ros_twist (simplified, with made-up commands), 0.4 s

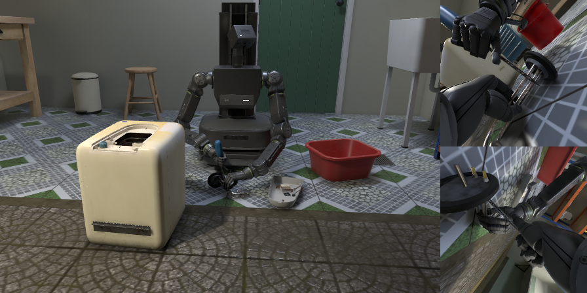R 525 -72 138, 92 11 -37, -18 97 -15, 0, tips 52 83 65, 19 39 47, 5 26 51, -8 22 49, -23 31 59. L 513 -41 27, 20 -48 -86, -22 83 -51, 0, tips 14 -32 103, 17 -47 105, 4 -41 104, -10 -41 100, -22 -47 91. Base. Camera 2111 2 779, -95 -5 -31, -5 100 0

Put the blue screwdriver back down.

right_twist: {linear: {x: 0.004, y: -0.001, z: 0.013}, angular: {x: 0.08, y: -0.15, z: -0.01}}
right_gripper: {position: 0.000}
right_thumb: {thumb_x: 0.000, thumb_y: 0.000, thumb_z: 0.000}
right_index: {index_x: 0.000, index_y: 0.000, index_z: 0.000}
right_middle: {middle_x: 0.000, middle_y: 0.000, middle_z: 0.000}
right_ring: {ring_x: 0.000, ring_y: 0.000, ring_z: 0.000}
right_little: {little_x: 0.000, little_y: 0.000, little_z: 0.000}
left_twist: {linear: {x: 0.000, y: 0.000, z: 0.000}, angular: {x: 0.00, y: 0.00, z: 0.00}}
left_gripper: {position: 0.000}
left_thumb: {thumb_x: 0.000, thumb_y: 0.000, thumb_z: 0.000}
left_index: {index_x: 0.000, index_y: 0.000, index_z: 0.000}
left_middle: {middle_x: 0.000, middle_y: 0.000, middle_z: 0.000}
left_ring: {ring_x: 0.000, ring_y: 0.000, ring_z: 0.000}
left_little: {little_x: 0.000, little_y: 0.000, little_z: 0.000}
cmd_vel: {linear: {x: 0.000, y: 0.000}, angular: {z: 0.000}}
